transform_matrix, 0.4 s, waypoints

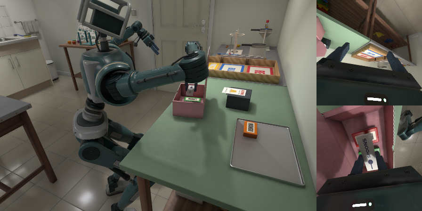R 421 -134 907, -1 0 -100, -83 56 0, 34. L 390 338 1011, 59 -19 -79, 31 95 1, 110. Base. Camera 0 -946 1312, 25 84 -48, 95 -31 -5
right matrix: -0.560 -0.829 -0.006 0.421 -0.829 0.560 -0.003 -0.134 0.006 0.003 -1.000 0.907; gripper: 0.034
left matrix: -0.747 0.308 0.589 0.390 0.247 0.951 -0.185 0.338 -0.617 0.007 -0.787 1.011; gripper: 0.110
base: 0.000 0.000 0.000

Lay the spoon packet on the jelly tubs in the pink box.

right matrix: -0.561 -0.828 -0.005 0.421 -0.828 0.561 -0.003 -0.134 0.006 0.002 -1.000 0.898; gripper: 0.033
